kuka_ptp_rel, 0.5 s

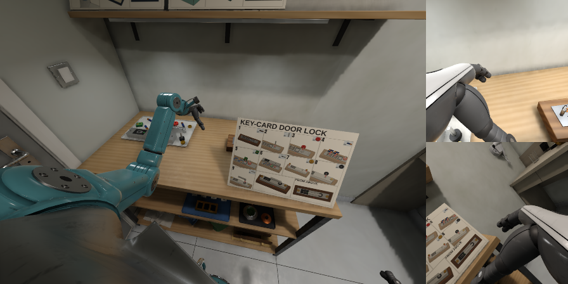R joints -33 36 -4 115 39 16 75, 371 -254 902, 60 79 -9, 79 -61 -1, 96, tips 15 -12 123, 21 106 124, 4 106 125. L joints 33 27 17 95 28 -80 38, 585 437 1000, 37 -42 -83, -76 -65 -1, 96, tips 15 31 111, 21 -124 112, 4 -125 112. Torso joints 330. Base. Head 36 42. Camera 128 49 1393, 60 43 -67, 59 -81 0

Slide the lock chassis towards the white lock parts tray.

L: PTP_REL {A1 5.80, A2 -7.55, A3 -5.30, A4 -19.60, A5 7.92, A6 16.60, A7 -11.36}
L: SET_thumb({thumb_x 0.1, thumb_y -1.7, thumb_z 1.7})
L: SET_index({index_x -0.1, index_y 0.6, index_z -0.4})
L: SET_middle({middle_x 0.0, middle_y 0.3, middle_z -0.6})
